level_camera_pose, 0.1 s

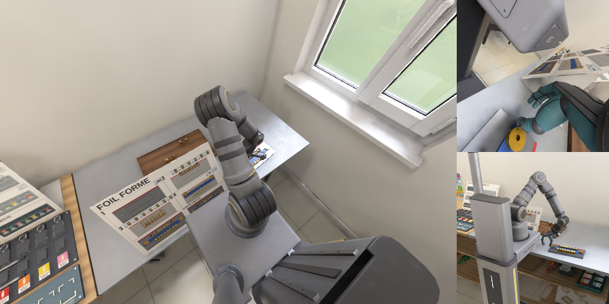R 38 728 342, 0 100 0, -76 0 -65, 33, tips 18 19 104, 20 64 105, 5 64 106. Base. Head -34 58. Camera 766, 0 84 54, 100 0 0
R509682335500600500424500435033t500500500i500500500m500500500 B500500500 E500500

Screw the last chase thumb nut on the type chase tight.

R509682340500600500425500434033t492500500m500499500
